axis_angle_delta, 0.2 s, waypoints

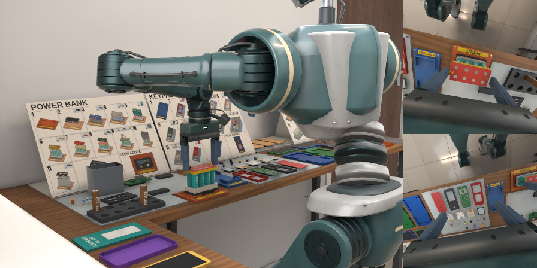R 347 -140 217, 0 0 -100, 0 100 0, 110. L 355 122 89, 0 0 -100, 0 100 0, 94. Base. Camera -625 949 402, 75 -64 -17, -65 -76 -2

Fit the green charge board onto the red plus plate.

right position: 0.0 0.0 0.0
left position: 0.1 0.1 0.5; rotation: -0.94 -0.12 0.32 0.1
base: 0.0 0.0 0.0
